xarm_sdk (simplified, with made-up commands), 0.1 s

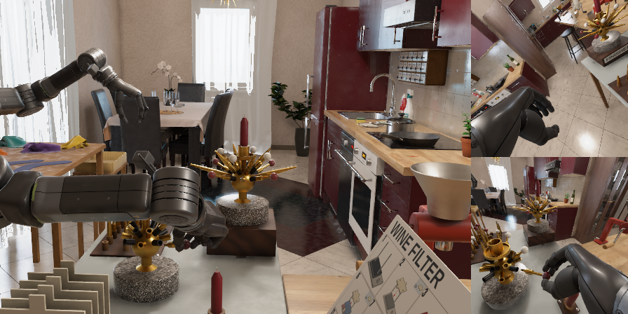R 540 -427 1052, -19 53 -82, 85 51 13, 11, tips 14 33 124, 24 59 125, 6 58 125, -10 42 59, -21 41 53. L 490 333 1183, 9 -2 -100, -98 18 -9, 26, tips 15 -26 125, 21 -67 125, 4 -67 125, -12 -67 122, -28 -70 109. Base. Camera 397 -1275 1391, 26 94 -20, 96 -26 2
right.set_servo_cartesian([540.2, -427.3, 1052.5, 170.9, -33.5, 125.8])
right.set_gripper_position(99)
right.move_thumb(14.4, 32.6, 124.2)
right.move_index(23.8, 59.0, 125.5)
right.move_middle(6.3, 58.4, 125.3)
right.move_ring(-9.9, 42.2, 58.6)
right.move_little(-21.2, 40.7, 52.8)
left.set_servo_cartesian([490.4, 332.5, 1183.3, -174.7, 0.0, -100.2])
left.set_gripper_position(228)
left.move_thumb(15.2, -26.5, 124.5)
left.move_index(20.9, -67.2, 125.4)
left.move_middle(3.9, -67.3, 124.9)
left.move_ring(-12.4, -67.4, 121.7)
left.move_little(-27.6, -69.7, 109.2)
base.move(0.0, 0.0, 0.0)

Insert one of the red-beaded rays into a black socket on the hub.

right.set_servo_cartesian([539.1, -426.5, 1053.2, 170.9, -33.5, 125.8])
right.set_gripper_position(0)
right.move_thumb(14.1, 38.0, 122.9)
right.move_index(23.4, 57.2, 125.0)
right.move_middle(6.2, 55.2, 124.1)
right.move_ring(-10.0, 42.3, 58.6)
right.move_little(-20.8, 40.7, 52.8)
left.set_servo_cartesian([490.0, 332.5, 1183.5, -174.7, -0.1, -100.2])
left.set_gripper_position(226)
left.move_thumb(15.2, -26.5, 124.6)
left.move_index(20.9, -67.1, 124.7)
left.move_middle(3.2, -67.3, 125.4)
left.move_ring(-12.4, -67.3, 121.7)
left.move_little(-27.5, -69.6, 109.2)
base.move(-0.1, 0.1, 0.0)
